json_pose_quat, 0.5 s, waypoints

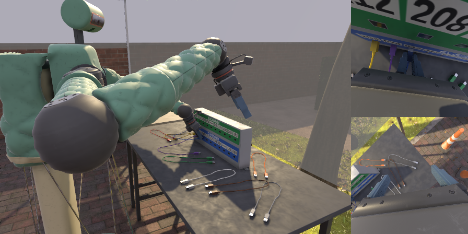R 571 -503 402, 47 -17 -87, -35 -94 0, 110. L 685 121 66, 50 7 -86, 13 -99 0, 13. Base. Camera 151 -1140 590, 28 92 -28, 96 -29 -2
{"right": {"position": [0.571, -0.503, 0.402], "rotation": [0.045, 0.950, -0.174, 0.254], "gripper": 0.110}, "left": {"position": [0.685, 0.121, 0.066], "rotation": [0.018, -0.963, -0.065, -0.260], "gripper": 0.013}, "base": [0.000, 0.000, 0.000]}

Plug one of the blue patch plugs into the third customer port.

{"right": {"position": [0.571, -0.503, 0.401]}, "left": {"position": [0.701, 0.124, 0.066], "rotation": [0.020, -0.961, -0.063, -0.267], "gripper": 0.000}}
